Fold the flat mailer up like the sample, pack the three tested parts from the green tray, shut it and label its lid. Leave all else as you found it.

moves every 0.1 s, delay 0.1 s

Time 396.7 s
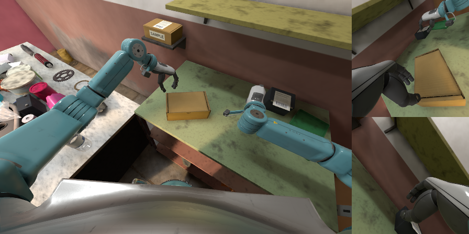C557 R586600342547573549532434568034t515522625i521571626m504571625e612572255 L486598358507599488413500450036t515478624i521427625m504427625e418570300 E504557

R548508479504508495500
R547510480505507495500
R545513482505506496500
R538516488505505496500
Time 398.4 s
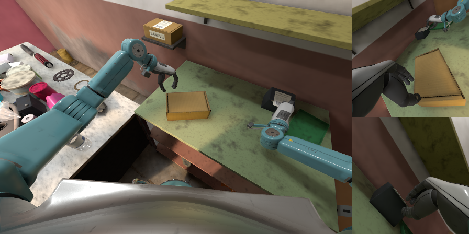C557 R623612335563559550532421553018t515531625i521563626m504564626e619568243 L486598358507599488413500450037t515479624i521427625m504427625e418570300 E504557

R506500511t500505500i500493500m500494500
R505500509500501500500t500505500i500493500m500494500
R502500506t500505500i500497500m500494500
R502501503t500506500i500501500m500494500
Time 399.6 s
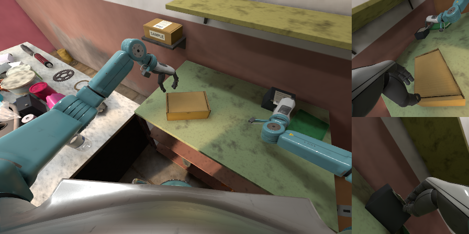C557 R625610340564559549532421552000t515539624i521553626m504553624e618569245 L486598358507599488413500450037t515479624i521427625m504427625e418570300 E504557

R504477506t501508497i499492497m500498500
R504475507t501508497i499491497m500497499
R505476509t501509497m500496499e505487503
R506477510t502511496i499491496m501496498
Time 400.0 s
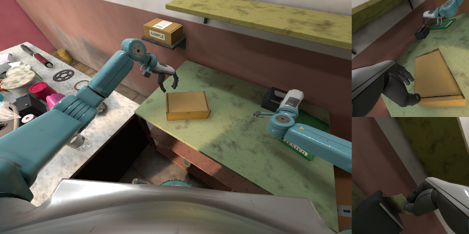C557 R627600343564559549533421552000t515541624i521551626m504553625e620565245 L486598358507599488413500450037t515479624i521427625m504427625e418570300 E504557

R507478511t502512496i499491496m501495498
R507478511
R506478509
R504479506
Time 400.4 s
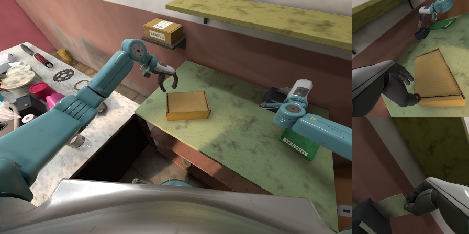C557 R630590347564559549533421552000t515541624i521551625m505552625e622561247 L486598358507599488413500450037t515479624i521427625m504427625e418570300 E504557

R503485504
R501492502
hold
hold
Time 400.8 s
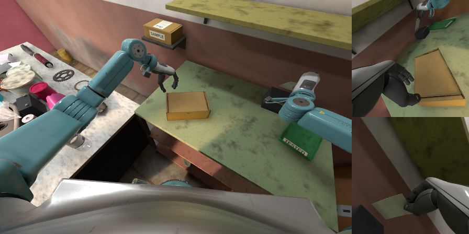C557 R631585349564559549533421552000t515541624i521551625m505552625e622558247 L486598358507599488413500450037t515479624i521427625m504427625e418570300 E504557

hold
R497500500500499500500
R490500499500498500500
R475501498500496500500m500495497
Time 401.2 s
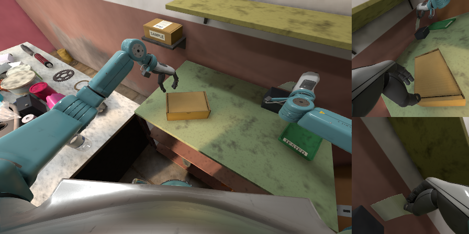C557 R630585349563559550532421553000t515541624i521551625m505552625e622558247 L486598358507599488413500450037t515479624i521427625m504427625e418570300 E504557

R461501497500494500500
R453501497500493500500e495508507
R451500497500493500500e493509510
R450501497500493500500
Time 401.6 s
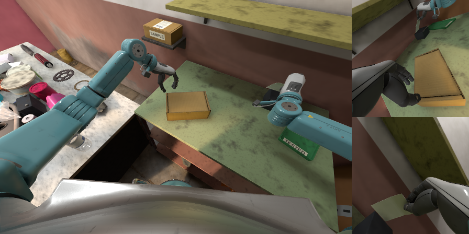C557 R610585348558559556527421555000t515541624i521551625m505552624e620562250 L486598358507599488413500450037t515479624i521427625m504427625e418570300 E504557

R450501496500493500500
R450501496500492500500
R450501497500492500500e486514514
R450501497500493500500t503511496m500495497
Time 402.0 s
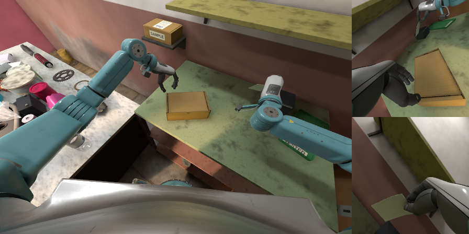C557 R588586346551559562520421558000t515541624i521551625m505552624e615568255 L486598358507599488413500450037t515479624i521427625m504427625e418570300 E504557

R450500497500493500500
R450501496499492500500
R450501496499492500500e479515516
R450501497500492500500e477514518
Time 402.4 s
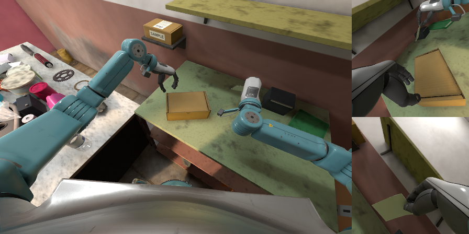C557 R569586345545559566515422560000t515541624i521551625m504552624e609574259 L486598358507599488413500450037t515479624i521427625m504427625e418570300 E504557

R450500497501492500500e475514517
R450501497500493500500e473514516
R450501496500493501500e471513516
R450501496500492501500
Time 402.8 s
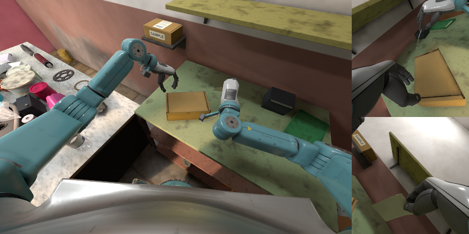C557 R548586344538559571508421561000t515541624i521551625m504552624e598580267 L486598358507599488413500450037t515479624i521427625m504427625e418570300 E504557

R451500497500492500500
R450500497500492500500
R450501497500492500500e467507513
R452501497500493500500e468504513
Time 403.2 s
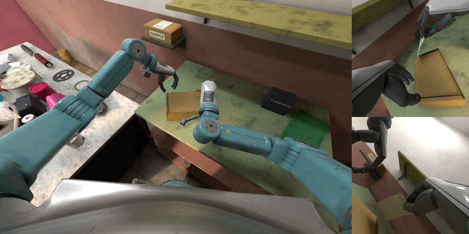C557 R526586342529559575501421562000t515541624i521551625m504552624e584586272 L486598358507599488413500450037t515479624i521427625m504427625e418570300 E504557

R457500497500493500500e471503510
R470500498e480503506
R484500499500497500500m500494497
R494500500
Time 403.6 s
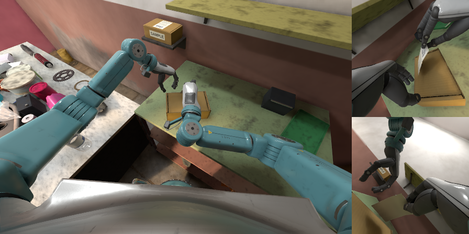C557 R510586342524559577496421562000t515541624i521551625m504552624e572587277 L486598358507599488413500450037t515479624i521427625m504427625e418570300 E504557

hold
hold
R500501501
R500502502
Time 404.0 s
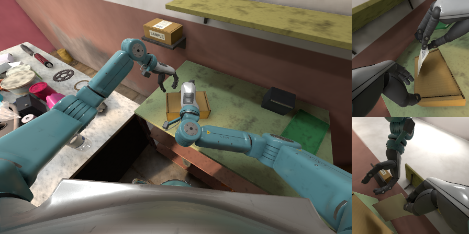C557 R509586342523559577496421561000t515541624i521551625m504551624e571587277 L486598358507599488413500450037t515479624i521427625m504427625e418570300 E504557

R500505506500501500500
R499507509500502500500
R499510510
R499511507500501500500
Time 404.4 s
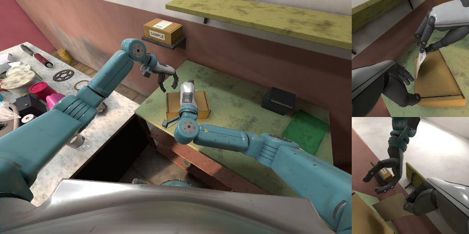C557 R509588344524559577497421562000t515541624i521551625m504551624e570587277 L486598358507599488413500450037t515479624i521427625m504427625e418570300 E504557

R500512501 L501500499501501500500
R500513494 L504500499501503501500
R500513491 L510500498503507502500
R501513490 L516500496506511502500
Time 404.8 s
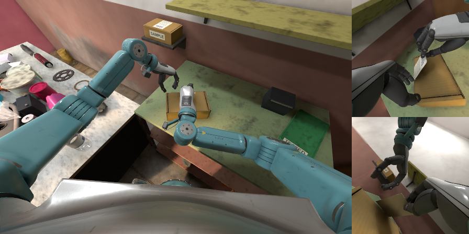C557 R509594344525559577497421562000t515541624i521551625m504551624e570589276 L487598357506599489412500453037t515479624i521427625m504427625e419570300 E504557

R501514491e501503495 L521500495507513503500
R501514491e501503496 L524501496507514503500
R501514493 L529504498505512502500
R501515494t502510497 L533507500503508501500
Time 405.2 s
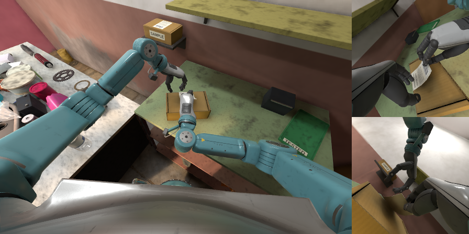C557 R509600340525559577497421561000t515541624i521551625m504551624e570591273 L496599356501600498405500470037t515479624i521427625m504427625e424569302 E504557

R501515495 L531511501502504501500
R500514496 L524515501501502500500
R500509498 L514519500
R499504499 L505521500
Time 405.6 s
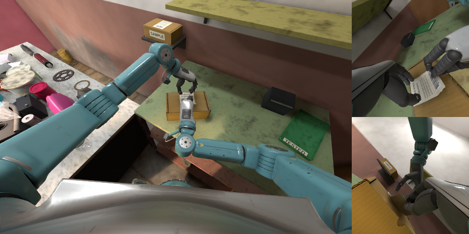C557 R509605338525559577497421561000t515540624i521551625m504551624e570593270 L508604356500600500403500476037t515479624i521427625m504427625e435568303 E504557

L500517500
R500501500 L500512500
L500507500
L499507500
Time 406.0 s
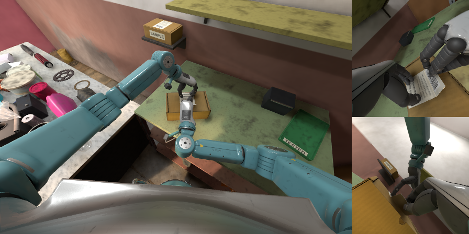C557 R509606338525559577497421562000t515540624i521551625m504551624e570593270 L509609357500600500403500476037t515479624i521427625m504428625e436570302 E504557

Rt502512496m501494497 L499507500
Rt502514495i499490496m501494496 Lm500499501
Rt502516494i499489495m501493496
Rt502517494i499488495
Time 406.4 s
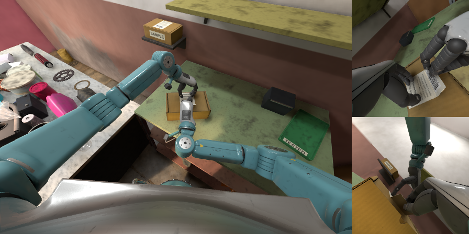C557 R509606338525559577497421562000t515540624i520551625m504551624e570593270 L509609357500600500403501476037t515480624i521428625m504428625e437570302 E504557

Rt502513496i500491497m500494497 Lm500498501
Rt501504499i500497499m500498499
Rt500499500i500501500m500501500 Lt500499501
Rt500498500i499502500 Lt500498501
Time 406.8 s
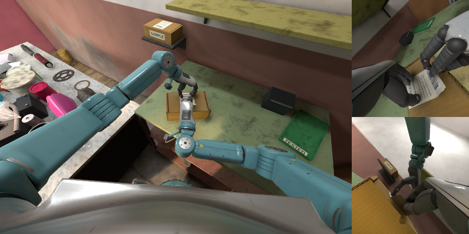C557 R509606338525559577497421562000t516540625i521552626m504552624e570593270 L509609357500600501403501476037t515480624i521428625m504428625e437570302 E504557

Rt500498500i500502500m500502500 Lm499497502
Rt500497500i500503500m500503500
Rt499494499i500507499m500506500
Rt499489499i500511500m500510501 Lm500497501
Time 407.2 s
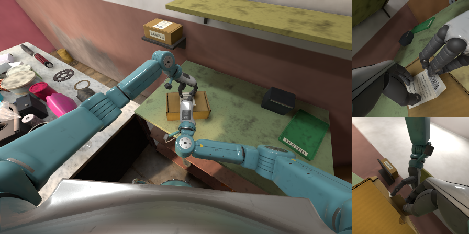C557 R509606338525559577497421561002t516537625i520554625m504554624e570593270 L509609357500600500403500476037t515479625i521428625m504428625e437570302 E504557

Rt499489499
Rt499491500i501506501m500506501 Lm500496501
Ri501502500 Lt500498499
Rt498498500
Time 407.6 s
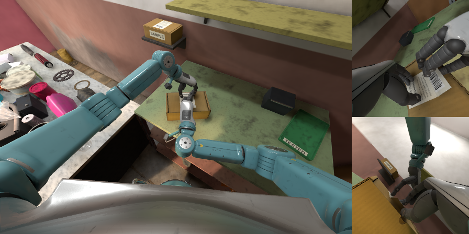C557 R509606339525559577497421561024t516525624i521564626m504564625e570593270 L509609357500600500403500476036t515479625i521428625m504428625e437570302 E504557

Lm500496501
Rt497500500
Rt497501500
R500500499
R500500498t498502500 Lm500496502
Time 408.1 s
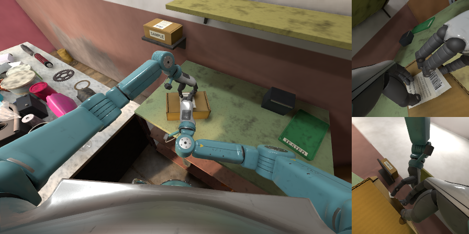C557 R509606338525559577497421561024t515525624i521564625m504564625e570593270 L509609357500600501403501476037t515479624i521427625m504428625e437570302 E504557

R501500495t498502500
R502499490t498502500 Lm500495502
R503498483 Lt500498500
R506498479t498501500e508501494 Lm499495502
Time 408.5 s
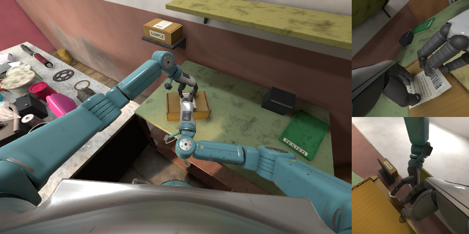C557 R510606337525559577497421561022t515528625i521564625m504564625e571594269 L509609356501600500403501476036t516479624i521427625m505428625e436570302 E504557

R518500485500499500500t501501500
R531500493501498500500 Lm499495502
R541499499502497501500 L499504500t499500500
R548498504503496501500e550480489 L499501499
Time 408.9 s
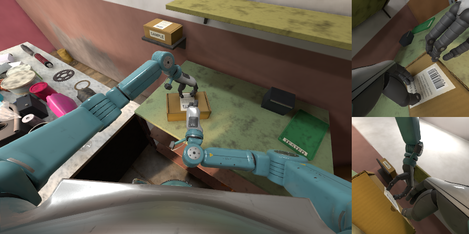C557 R519606330523558578496421561021t514529624i521564625m504564625e584592264 L509609357501600501403501476036t516478624i521427625m504427625e436571302 E504557

R552497507503496500500e552473488 L499497494
R552497506503496500500e549471485 L500493487t500501500
R544497504502496500500e539474484 L501494480m501500500
R534498503502497500500e528478486 L501499477m501503499
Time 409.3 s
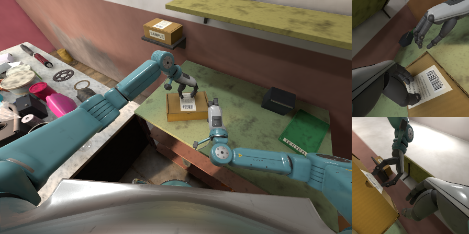C557 R538604332518555581493418557021t515529624i521564625m504564625e601583260 L508608354500600500403500476038t515478624i521427625m503423627e434571301 E504557

R520499503e515487492 L500507484m501504498
L500511493m500503499
R501501501500500500500 L500510499
L500505500
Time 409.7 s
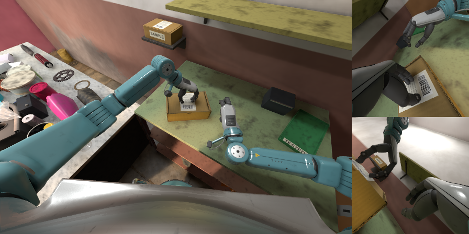C557 R547604333516554583492417556021t515529624i521564625m504564625e608577256 L509610347500600500403500476037t515479624i521427625m504427625e431575299 E504557

L499500499
L499495496
L500490487
L502489479
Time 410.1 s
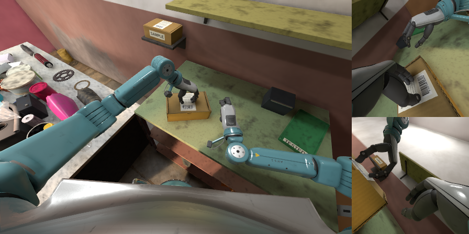C557 R547604333516554583492417556021t515529624i521564625m504564625e608577256 L509609346500600500403500476037t515479624i521428625m504427625e431575298 E504557

L502497479
L501505484
L500511491
L500513497
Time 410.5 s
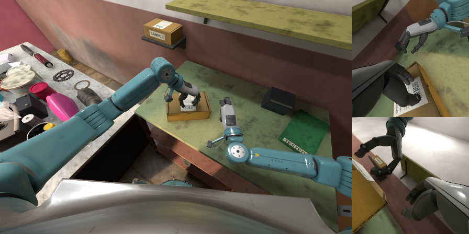C557 R547604333516554583492417556021t515529624i521564625m504564625e608577256 L509607338500600500403500476037t515479624i521428625m504427625e428578297 E504557

L500510500
L500505500
L499500500
L497493500
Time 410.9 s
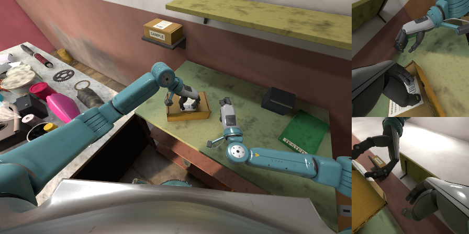C557 R547604333516554583492417555021t515529624i521564625m504564625e608577256 L510610338501600501403501476036t515479624i521428625m504428625e428579296 E504557

L488484502499497500500
L478476504500494500500
L466474506500491500500
L459474507499488500500
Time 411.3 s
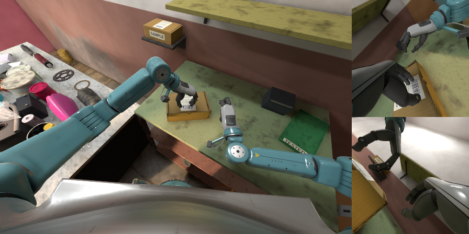C557 R547604333516554583492417556021t515529624i521564625m504564625e608577256 L505604338500600500404500472037t515479624i521427625m504427625e424578296 E504557

L457482508497485499500
L458490509496483498500
L459495509496483498500
L462497508496484498500
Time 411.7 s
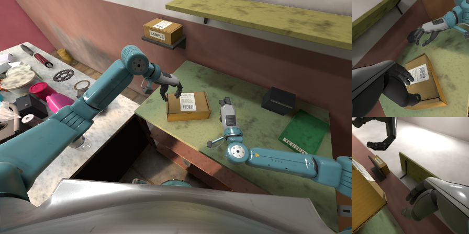C557 R547604333516554583492417556021t515529624i521564625m504564625e608577256 L485596342503600496414501449037t515479624i521427625m504427625e408576293 E504557

L474499506497489498500
L486500503498494499500e489497497
L495500501
hold
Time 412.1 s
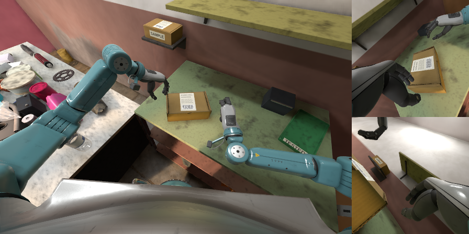C557 R547604333516554583492417556021t515529624i521564625m504564625e608577256 L475595344506600493422500438037t515479624i521427625m504427625e403575290 E504557

hold
R501499500t501495500i500506500m500506500 L500499500t500506500i500494500m500494500
R501498500t501489500i500512500m500512500 L500497500t500512500i500488500m500489500
R503494500t500484500i500516500m500516500 L499493501t500516500i500484500m500484500
R505491500t500483500i500516500m500516500 L497489501t500517500i500484500m500484500
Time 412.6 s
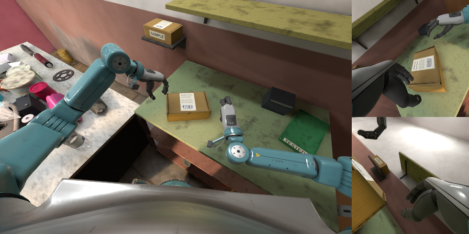C557 R548603333516554583492417556036t515522624i521573625m504572625e609576256 L475594344506600493422500438052t515487624i521419625m504419626e403575291 E504557

R506488500 L496486501
R507487501t500494500 L496484501t500506500
R507487501 L497483501
R507487501 L497484501
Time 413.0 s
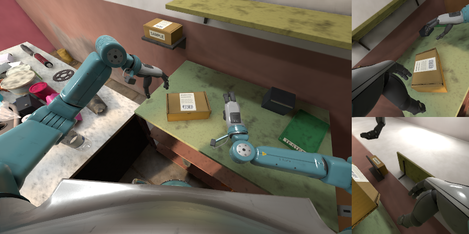C557 R550598333516554583492417556063t515508625i521585625m504585625e612573255 L474588344506600493422500438079t515500624i521406625m504406626e402572293 E504557

R507488500 L496485501
R506489500 L497487501
R504492501 L498491501
R502496501 L499496501
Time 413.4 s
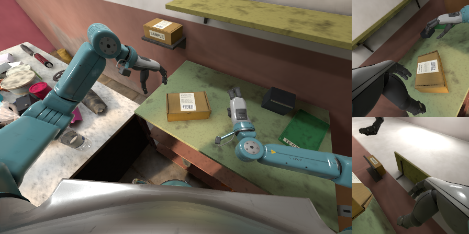C557 R553593333516554583492417556063t515508625i521586625m504585625e615570253 L472582345506600493422500438080t515501624i521406625m504406626e402569294 E504557

hold
L500500500
hold
hold
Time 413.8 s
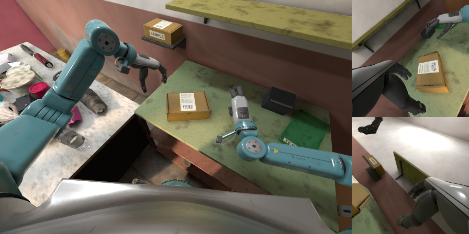C557 R553592333516554583492417556063t515508625i521586625m504585625e615569253 L472581345506600493422500438080t515501624i521406625m504406626e402569294 E504557

hold
R500500500
hold
hold
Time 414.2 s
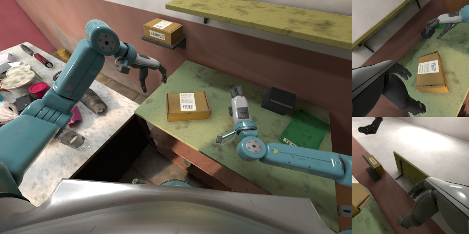C557 R553592333516554583492417556063t515508625i521586625m504585625e615570253 L472581345506600493422500438080t515501624i521406625m504406626e402569294 E504557

hold
hold
hold
hold
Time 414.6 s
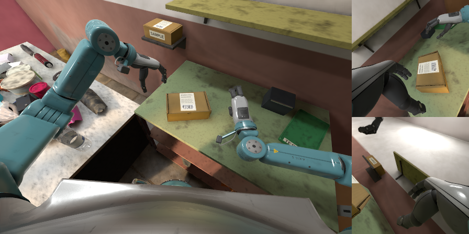C557 R553592333516554583492417556063t515508625i521586625m504585625e615570253 L472581345506600493422500438080t515501624i521406625m504406626e402569294 E504557

done
